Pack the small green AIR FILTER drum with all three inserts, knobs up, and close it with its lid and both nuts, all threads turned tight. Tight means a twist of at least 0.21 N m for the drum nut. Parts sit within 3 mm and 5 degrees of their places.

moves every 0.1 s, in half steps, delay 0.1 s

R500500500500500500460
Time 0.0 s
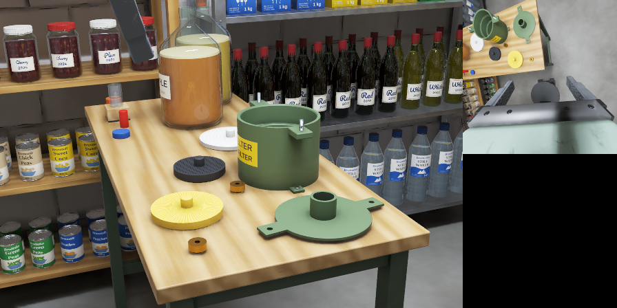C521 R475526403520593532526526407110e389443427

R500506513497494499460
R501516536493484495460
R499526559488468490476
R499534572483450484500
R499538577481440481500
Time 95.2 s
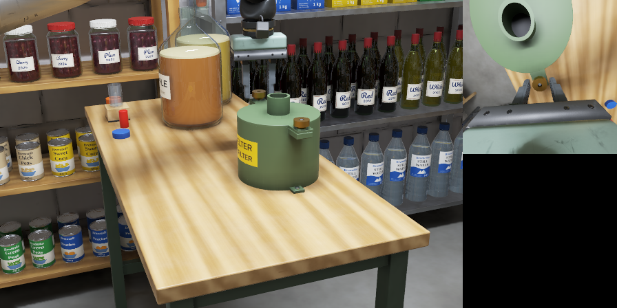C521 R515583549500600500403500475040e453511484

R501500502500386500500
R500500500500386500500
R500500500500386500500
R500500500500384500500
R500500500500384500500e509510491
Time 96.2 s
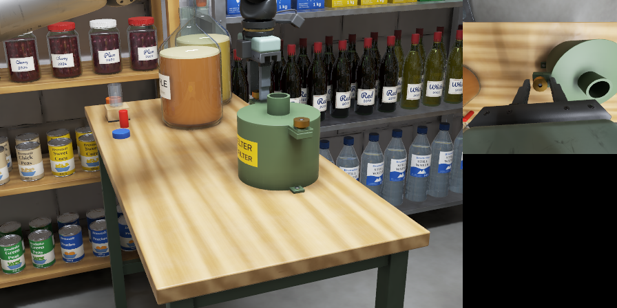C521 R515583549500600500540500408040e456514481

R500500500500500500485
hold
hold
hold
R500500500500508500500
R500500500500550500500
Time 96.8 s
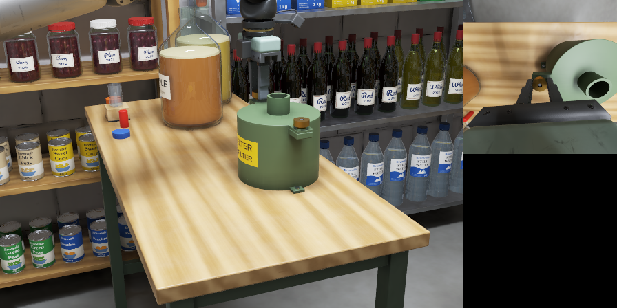C521 R515583549500600500540500408029e456514481

R500500500500592500500
R500500500500610500500
R500500500500616500500
R500500500500616500500
R498500501500614500500
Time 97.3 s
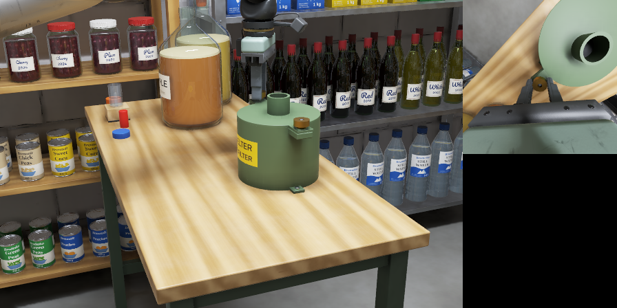C521 R515583549500600500451500413029e455512482

R500500500500614500500e497498504
R501500502500614500500
R501500502500616500500
R501500502500616500500
R501500502500614500500
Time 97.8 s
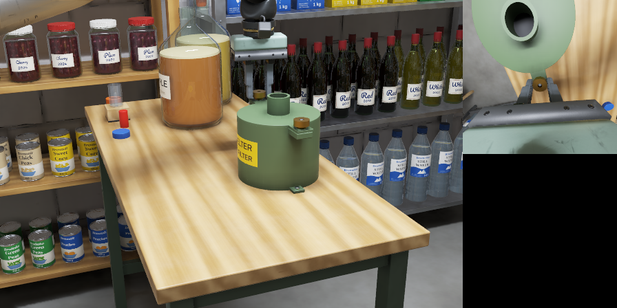C521 R515583549500600500400500494029e453511484

R501500502500614500500
R501500502500616500500
R501500502500616500500
R501500502500614500500
R501500502500614500500
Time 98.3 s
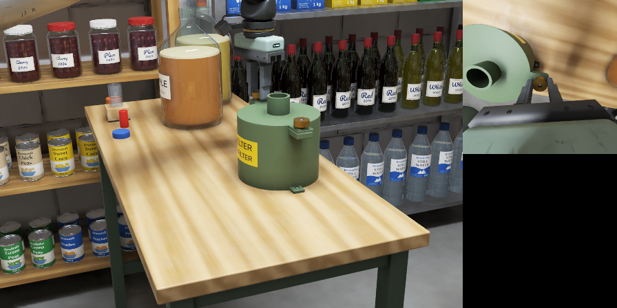C521 R515583549500600500460500591029e451510487

R501500502499616498500
R501500502499616498500e496496505
R500500500500616500500
R500500500500614500500
R500500500500614500500
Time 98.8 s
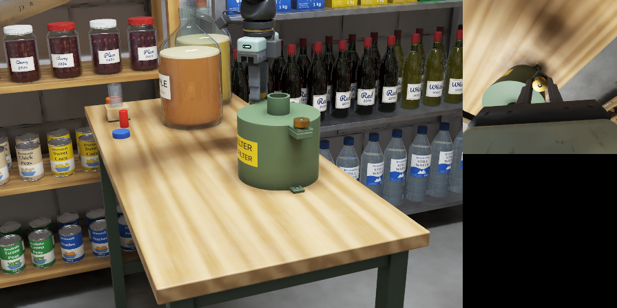C521 R515583549500600500564500577029e449509489

R500500500500614500500
R500500500500614500500
R500500500500616500500
R500500500499616498500
R500500500499608498500
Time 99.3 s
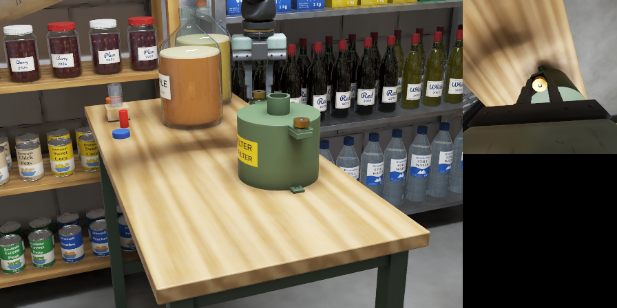C521 R515583549500600500597500477029e446508492

R500500500500566500500
hold
hold
R500500500500500500500
R500500500500500500511
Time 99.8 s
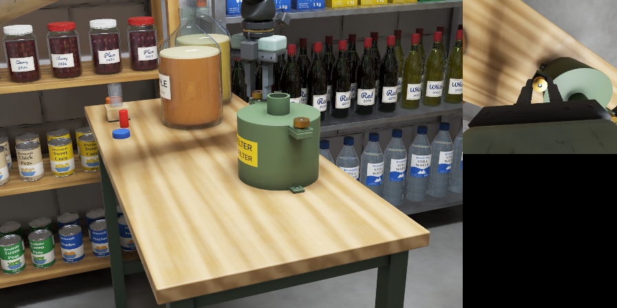C521 R515583549500600500581500441029e446508493

hold
hold
hold
R500500500500492500500
R500500500500452500500
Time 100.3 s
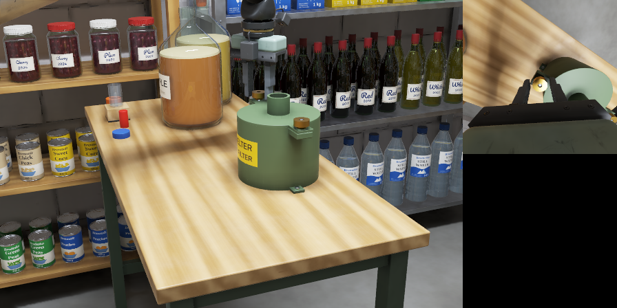C521 R515583549500600500581500442040e446508493

R500500500500408500500
R500500500500388500500
R500500500500384500500
R500500500500386500500
R500500500500386500500
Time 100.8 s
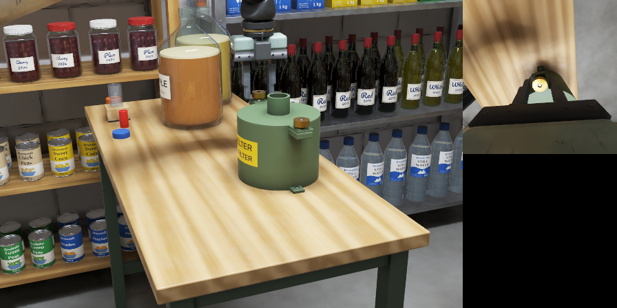C521 R515583549500600500592500539040e448508490

R500500500500386500500
R500500500500386500500e512504485
R500502500500384500500
R502500499500384500500
R498500501498386501500
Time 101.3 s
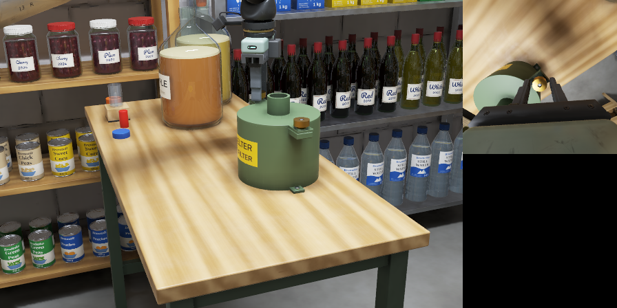C521 R515584549500600500506500600040e450509487

R500500500500386500500
R500502500500386500500
R500500500500386500500
R498500501500384500500
R501500497500384500500
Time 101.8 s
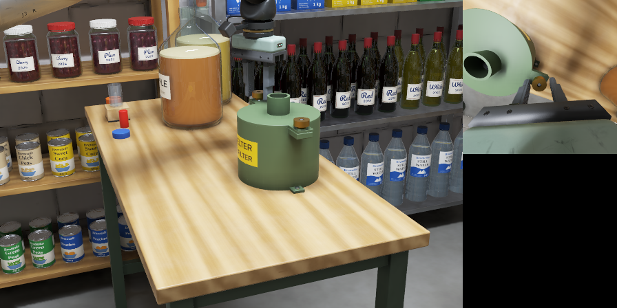C521 R515584549500600500420500560040e452510486

R500500500500386500500
R499500503500386500500
R500500500500384500500
R502500499500386500500
R500500500500386500500e510510488
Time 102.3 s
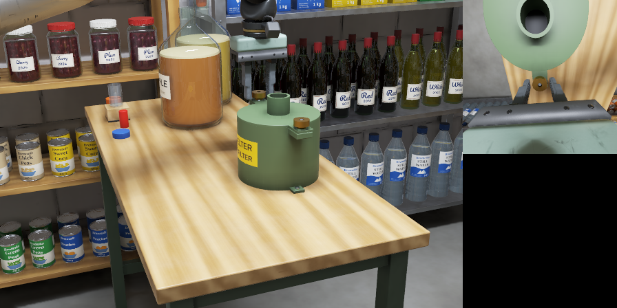C521 R515584549500600500416500445040e454512483

R500500500500384500500
R502500499500384500500
R500500500500386500500
R498500501500386500500
R500500500500394500500
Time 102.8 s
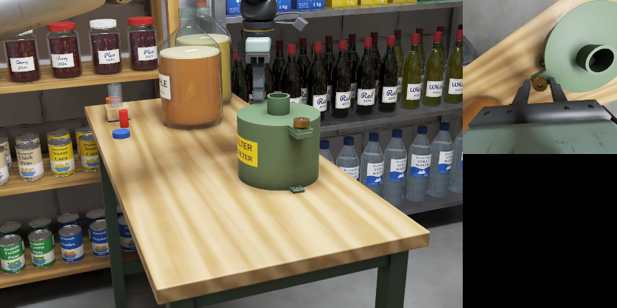C521 R515583549500600500512500401040e456514481

R500500500500434500500
R500500500502478499500
hold
hold
R500500500500500500485
